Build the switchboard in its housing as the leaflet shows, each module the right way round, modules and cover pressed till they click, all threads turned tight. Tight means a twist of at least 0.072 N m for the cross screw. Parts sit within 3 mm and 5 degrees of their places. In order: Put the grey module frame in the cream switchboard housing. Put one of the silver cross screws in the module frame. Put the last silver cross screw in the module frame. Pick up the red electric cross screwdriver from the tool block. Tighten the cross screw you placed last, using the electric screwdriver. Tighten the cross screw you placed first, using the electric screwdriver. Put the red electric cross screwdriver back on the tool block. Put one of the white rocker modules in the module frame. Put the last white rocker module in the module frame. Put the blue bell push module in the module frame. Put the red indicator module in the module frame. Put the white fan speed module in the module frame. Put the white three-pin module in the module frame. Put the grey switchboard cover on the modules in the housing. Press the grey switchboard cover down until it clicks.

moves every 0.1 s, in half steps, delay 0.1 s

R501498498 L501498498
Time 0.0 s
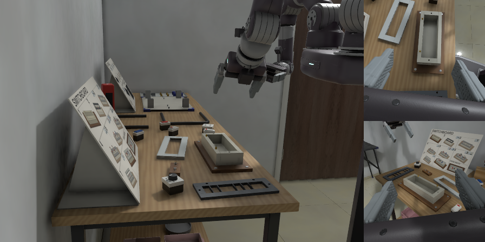C514 R578531573438507421422479559094e614458621 L532532475486573567599512507094e559424442

B501495506
B504483521
B508469538
B511459550
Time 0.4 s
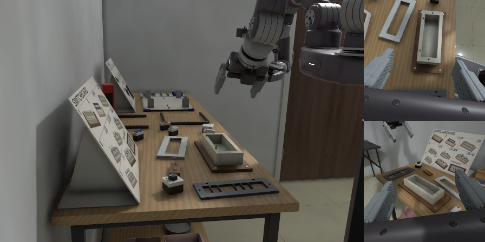C514 R575530574442507419420478556094e610458623 L533532474484573567599512512094e561424443

B512455554
L499500504 B511459550
B508470537
B503485519
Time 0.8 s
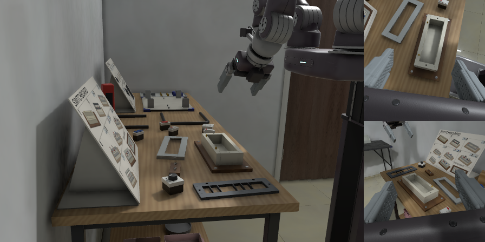C514 R560531586455506411412479543094e587458638 L535532481473574562596512527094e569424452

B501489514
B501480525
B501465542
B502455553
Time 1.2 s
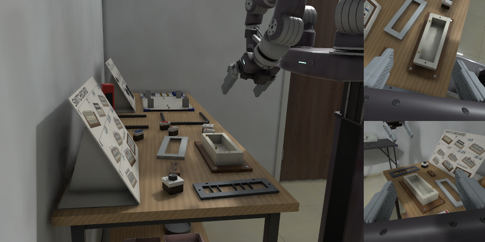C514 R557530585461507408410478537094e581458641 L538532478469573562594512533094e572424454

B503454554
B502461546
B501474531
B500488516
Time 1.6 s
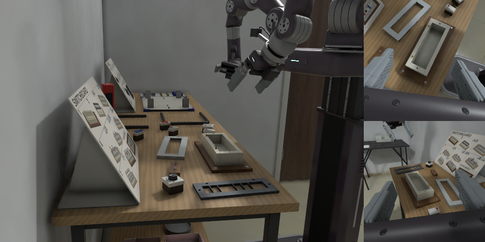C514 R545531596475506403405479523094e559458652 L543532488461574555588512547094e582424466

B498488516
B496475530
B494461546
B493455554
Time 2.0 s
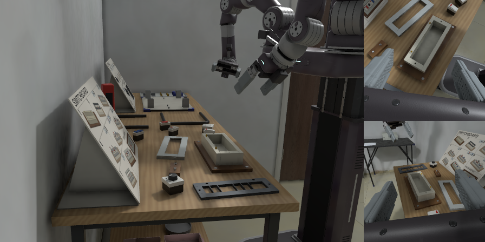C514 R543530594482508402404478516094e554458654 L547533486457573554584511553094e585424470

B493456552
B494464542
B496479526
B498490514
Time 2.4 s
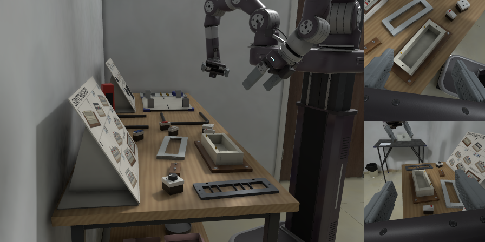C514 R534531603496506400402479503094e537458661 L554532497450574546576512564094e595424483

B494485519
B489471536
B485459550
B483456554
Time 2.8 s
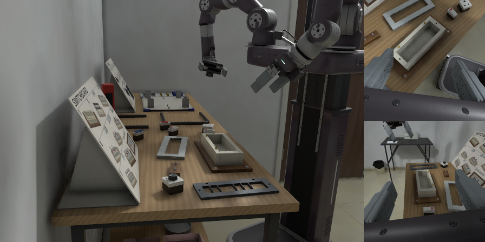C514 R532530602504507400402479495094e530458663 L560533497446573543571511570094e601424490

B484460549
B489472535
B496487517
hold
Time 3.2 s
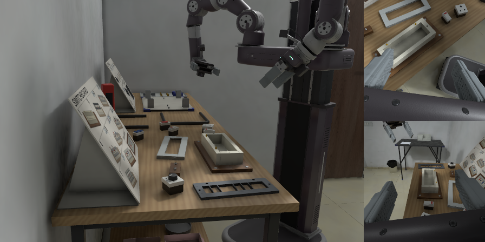C514 R526531610516506402404479483094e516458667 L567531511442574534561512578094e610424505

hold
hold
hold
hold
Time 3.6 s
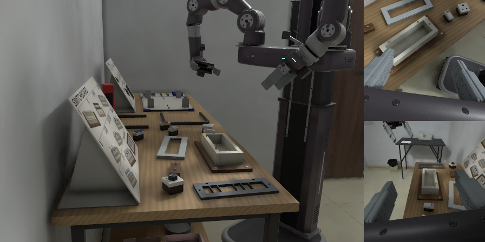C514 R526531608516507402404479482094e515458667 L568532508442573535561512578094e611424506

hold
hold
hold
L490502479502492501500
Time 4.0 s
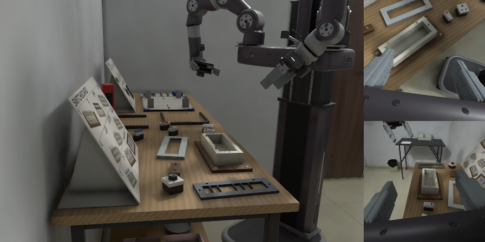C514 R526531608516507402404479483094e515458667 L568532508442573535561512578094e611424506

L474506457504482501500
L459512433504474501500
L449522416504468501500
L446532406505466503500
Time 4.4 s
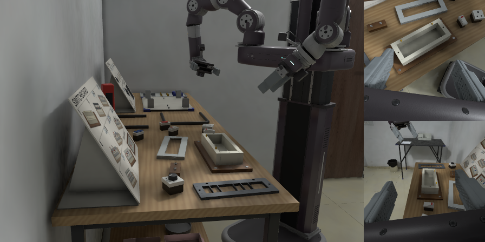C514 R526531608516506402404479483094e515458667 L561534498437572528550509586094e609427503

L446540403505466503500
L446548406505466503500
L447554409504466505500
L450560411502464504500
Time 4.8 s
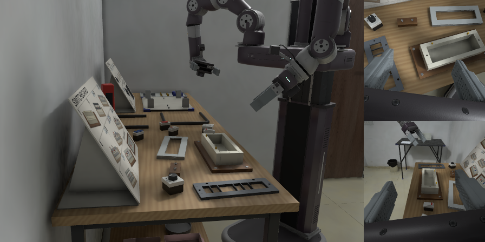C514 R526531608516507402404479483094e515458667 L548544478430570516528505596094e603440495

L453566414502464504500
L454572419502464504500
L458578424501464506500
L465580432501464506500
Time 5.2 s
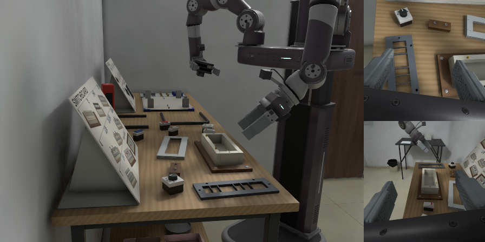C514 R526531608516507402404479483094e515458667 L537559460426567501503502600094e598458489

L474578443501466506500
L481564460501472506500
L489546473500478503500
L496524485
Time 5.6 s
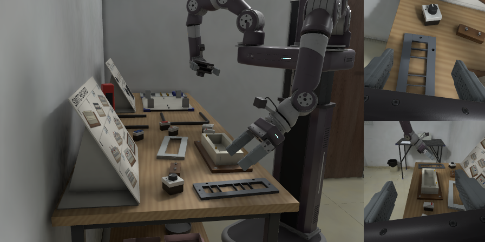C514 R526531608516507402404479483094e515458667 L531574449425565487482499598094e594477488

L501506496
L502500501499498502500
L502498501
hold
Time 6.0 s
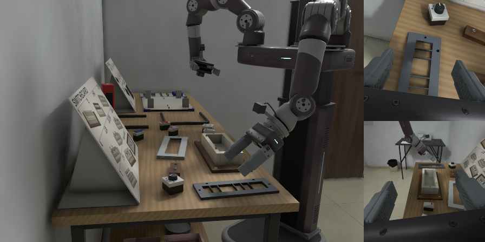C514 R526531608516507402404479483094e515458667 L531576448425564484478499598094e594481488

hold
hold
hold
L503498502
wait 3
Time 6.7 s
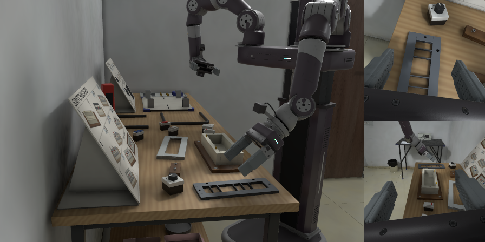C514 R526531608516507402404479483094e515458667 L531576448425564484478499598094e594480488

L503520500
L502542501
L502556501
L502556501
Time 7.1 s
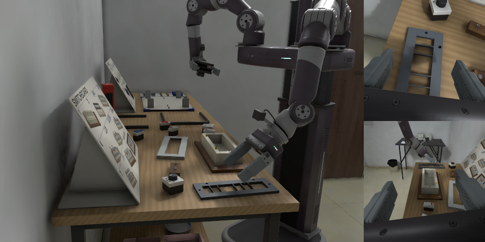C514 R526531608516507402404479483094e515458667 L531582448425564484478499598094e594485489

L503546502
L503532502
L503516500
hold
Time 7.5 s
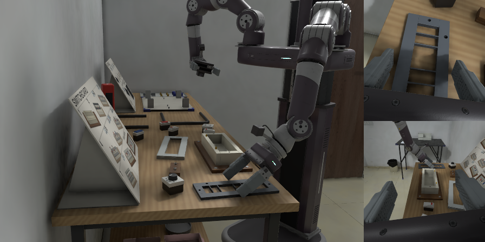C514 R526531608516507402404479483094e515458667 L531591448425564484478499598094e594496490

hold
L502498501498500499478
hold
hold
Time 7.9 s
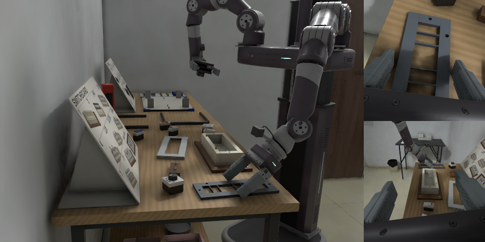C514 R526531608516507402404479483094e515458667 L531591448425564483478500598083e594497490

hold
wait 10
L500472503500498500500
L497448505502494497500
L483440520510480490500
